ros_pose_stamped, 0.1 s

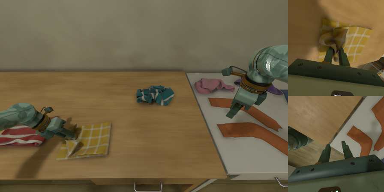R 433 -334 1032, 0 0 -100, 76 -65 1, 36. L 433 364 836, 4 -45 -89, 6 -89 45, 20. Base. Head 0 45. Camera 136 0 1409, 71 0 -71, 0 -100 0
right_pose: {position: {x: 0.4333, y: -0.3343, z: 1.0318}, orientation: {x: 0.909, y: 0.418, z: 0.001, w: 0.002}}
right_gripper: {position: 0.0359}
left_pose: {position: {x: 0.4330, y: 0.3644, z: 0.8363}, orientation: {x: 0.972, y: 0.035, z: 0.011, w: 0.233}}
left_gripper: {position: 0.0196}
base: {forward: 0.0000, left: 0.0000, turn_left: 0.000}
head: {pan: 0.000, tilt: 0.784}

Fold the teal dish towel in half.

right_pose: {position: {x: 0.4333, y: -0.3346, z: 1.0317}, orientation: {x: 0.909, y: 0.418, z: 0.001, w: 0.002}}
left_pose: {position: {x: 0.4327, y: 0.3687, z: 0.8357}, orientation: {x: 0.984, y: 0.038, z: 0.008, w: 0.176}}
left_gripper: {position: 0.0236}
head: {pan: -0.001, tilt: 0.785}
